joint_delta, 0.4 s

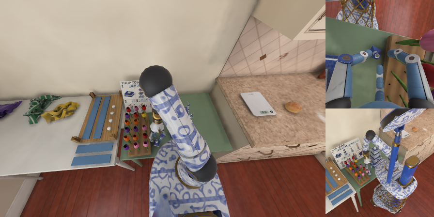R joints -40 40 -17 128 44 41 -89, 277 174 118, -39 12 -91, 29 96 0, 42, tips 0 -29 147, 25 15 147, -26 15 147. Torso joints 593. Base. Camera 11 146 866, 57 -4 -82, -7 -100 0

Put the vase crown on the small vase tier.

R538567543485542448453494t500503500i498498500m503498500
